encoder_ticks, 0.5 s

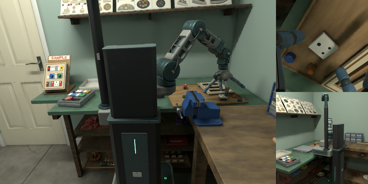R joints 94 -34 35 95 6 44 -61, 253 -568 70, -1 -13 -99, 100 -5 0, 85, tips 0 -52 157, 124 0 138, 0 52 157, -124 0 138. Torso joints 579. Base. Camera -894 -99 539, 92 10 -37, 8 -100 -6
3114,1663,2444,3131,2113,2545,1350,85,0,-52,157,124,0,138,0,52,157,-124,0,138,579,0,0,2048

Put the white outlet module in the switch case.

3113,1660,2448,3139,2115,2530,1354,86,0,-52,157,124,0,138,0,52,158,-124,0,138,579,0,0,2048
